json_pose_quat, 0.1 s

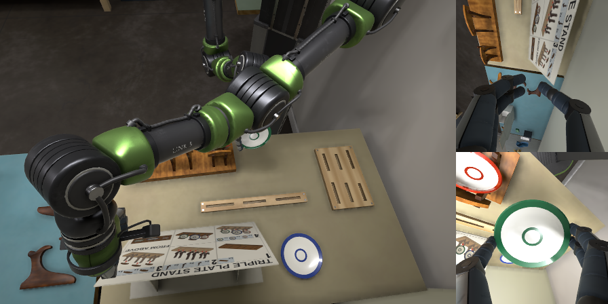R 324 96 1054, -6 35 -93, -96 23 15, 112, tips 0 -65 146, 12 64 147, -12 64 147. L 798 30 1271, -3 -21 -98, 79 60 -15, 20, tips 0 19 145, 12 -19 146, -12 -18 147. Base. Camera 753 223 1759, -41 -21 -89, -52 86 4
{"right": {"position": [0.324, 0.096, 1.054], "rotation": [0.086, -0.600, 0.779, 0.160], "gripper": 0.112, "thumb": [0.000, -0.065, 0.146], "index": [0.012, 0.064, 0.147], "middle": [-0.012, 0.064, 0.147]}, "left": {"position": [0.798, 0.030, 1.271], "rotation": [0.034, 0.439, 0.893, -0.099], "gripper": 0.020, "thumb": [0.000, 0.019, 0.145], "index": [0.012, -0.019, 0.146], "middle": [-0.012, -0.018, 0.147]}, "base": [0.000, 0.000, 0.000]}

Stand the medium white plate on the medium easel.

{"right": {"position": [0.372, 0.030, 1.070], "rotation": [0.137, -0.518, 0.816, 0.216], "gripper": 0.097, "thumb": [0.000, -0.052, 0.149], "index": [0.012, 0.053, 0.149], "middle": [-0.012, 0.053, 0.148]}, "left": {"rotation": [0.034, 0.439, 0.893, -0.098], "gripper": 0.021, "middle": [-0.012, -0.019, 0.147]}}
